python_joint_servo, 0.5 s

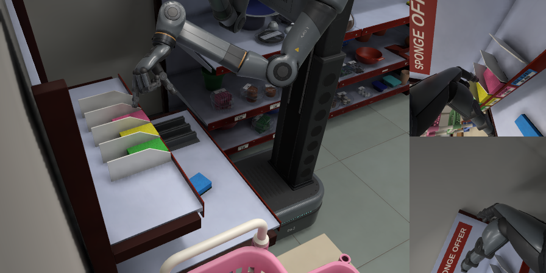R joints 8 7 -27 138 -23 -57 128, 545 -86 554, 70 70 15, 71 -67 -20, 96, tips 17 -13 122, 29 106 124, 6 107 125, -18 107 121. L joints 33 14 -27 93 -19 -99 28, 632 208 305, -3 48 -88, -98 -20 -8, 71, tips 17 13 122, 29 -104 124, 6 -44 75, -13 -40 66. Torso joints 762. Camera 884 1040 898, -33 -68 -65, -90 43 0
right.servo_j([0.142, 0.117, -0.473, 2.402, -0.405, -1.003, 2.232])
right.gripper.move(0.096)
right.move_thumb(0.017, -0.013, 0.122)
right.move_index(0.029, 0.106, 0.124)
right.move_middle(0.006, 0.107, 0.125)
right.move_ring(-0.018, 0.107, 0.121)
left.servo_j([0.579, 0.247, -0.466, 1.616, -0.336, -1.720, 0.497])
left.gripper.move(0.071)
left.move_thumb(0.017, 0.013, 0.122)
left.move_index(0.029, -0.104, 0.124)
left.move_middle(0.006, -0.044, 0.075)
left.move_ring(-0.013, -0.040, 0.066)
torso.move(0.762)

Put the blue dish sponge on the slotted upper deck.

right.servo_j([0.144, 0.116, -0.473, 2.399, -0.406, -1.004, 2.233])
left.servo_j([0.304, 0.256, -0.525, 1.787, -0.483, -1.762, 0.625])
left.gripper.move(0.070)
left.move_index(0.029, -0.105, 0.124)
left.move_ring(-0.013, -0.040, 0.067)
